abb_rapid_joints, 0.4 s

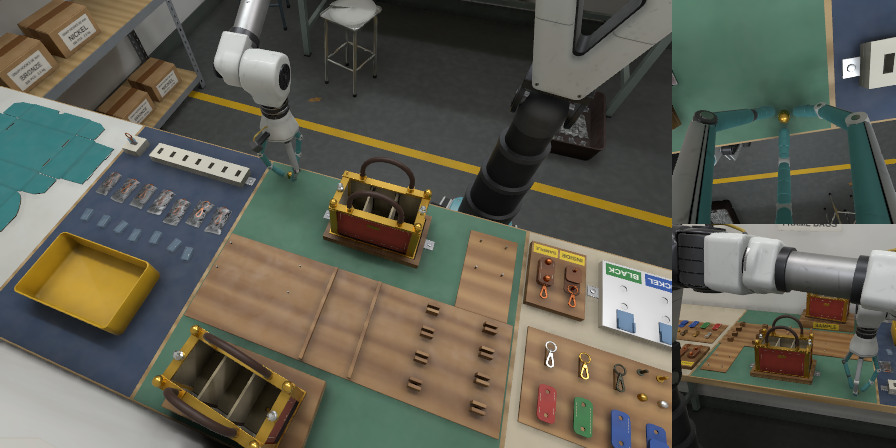R joints 79 96 -104 105 -97 64 -47, 325 -500 15, 0 0 -100, -52 -85 0, 27, tips 0 -20 199, 17 10 199, -17 10 200. Torso joints 390. Base. Camera 773 -84 740, -44 -28 -86, -49 87 -4
MoveAbsJ [78.9,95.7,-104.3,105.4,-96.7,64.0,-47.4], vmax, fine, tool0;
g_MoveTo 27.2;
Set_thumb [0.0,-20.1,199.2];
Set_index [17.1,10.1,199.4];
Set_middle [-17.3,10.2,199.5];
Set_torso [389.8];
Set_base [0.0,0.0,0.0];

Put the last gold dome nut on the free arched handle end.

MoveAbsJ [78.2,95.2,-104.8,104.9,-96.9,62.8,-47.3], vmax, fine, tool0;
g_MoveTo 24.0;
Set_thumb [0.0,-18.1,199.2];
Set_index [15.1,9.1,199.4];
Set_middle [-15.3,8.2,199.5];
Set_base [0.0,-0.2,0.0];
